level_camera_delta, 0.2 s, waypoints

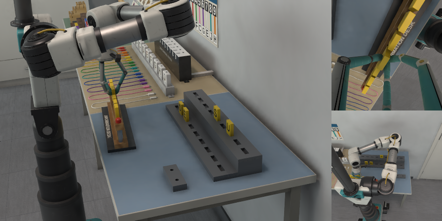R -243 661 1632, 1 99 16, -99 3 -15, 6, tips 0 -16 199, 6 3 198, -5 3 199. Base. Camera 813, -3 42 91, 100 6 0

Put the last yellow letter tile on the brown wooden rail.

R499505500500500500494t500516495i497491498m506488496 B500500500
